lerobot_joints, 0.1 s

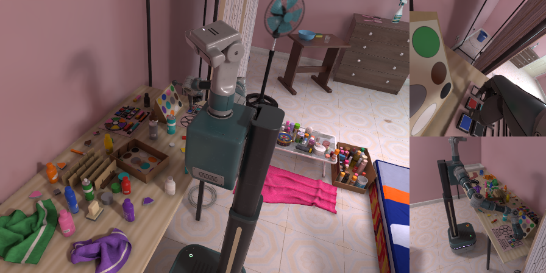R joints 18 74 -33 62 43 -63 86, 402 -715 36, -1 1 -100, 1 -100 -1, 16, tips 15 25 125, 15 68 125, 6 43 74, -10 40 66, -21 39 59. Torso joints 700. Base. Camera -129 721 988, 23 -76 -61, -93 -35 9
{"j1.pos": 18.1, "j2.pos": 73.6, "j3.pos": -32.9, "j4.pos": 62.1, "j5.pos": 42.7, "j6.pos": -63.0, "j7.pos": 86.3, "grip.pos": 16, "thumb_x.pos": 15.4, "thumb_y.pos": 25.1, "thumb_z.pos": 124.6, "index_x.pos": 15.1, "index_y.pos": 68.3, "index_z.pos": 125.3, "middle_x.pos": 6.2, "middle_y.pos": 43.3, "middle_z.pos": 73.5, "ring_x.pos": -9.8, "ring_y.pos": 40.5, "ring_z.pos": 65.8, "little_x.pos": -21.3, "little_y.pos": 39.3, "little_z.pos": 59.4, "t1.pos": 699.6, "forward.pos": 0.0, "left.pos": 0.0, "turn_left.pos": 0.0}

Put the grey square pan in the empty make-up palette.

{"j1.pos": 18.0, "j2.pos": 74.1, "j3.pos": -32.7, "j4.pos": 62.6, "j5.pos": 43.1, "j6.pos": -63.4, "j7.pos": 86.2, "grip.pos": 17, "thumb_x.pos": 15.6, "thumb_y.pos": 25.2, "thumb_z.pos": 124.6, "index_x.pos": 14.9, "index_y.pos": 68.7, "index_z.pos": 125.1, "middle_x.pos": 5.7, "middle_y.pos": 43.9, "middle_z.pos": 73.9, "ring_x.pos": -9.8, "ring_y.pos": 40.5, "ring_z.pos": 65.1, "little_x.pos": -20.8, "little_y.pos": 39.4, "little_z.pos": 59.9, "t1.pos": 699.7, "forward.pos": 0.0, "left.pos": 0.1, "turn_left.pos": 0.0}
